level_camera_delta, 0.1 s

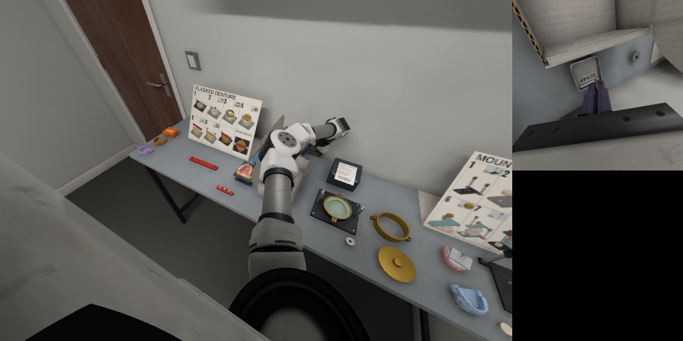R 238 567 653, -39 86 34, -78 -50 37, 3. Base. Head 28 47. Camera 627, 0 73 68, 100 0 0

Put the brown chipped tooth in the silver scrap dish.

R498513500500500500497 B500500500
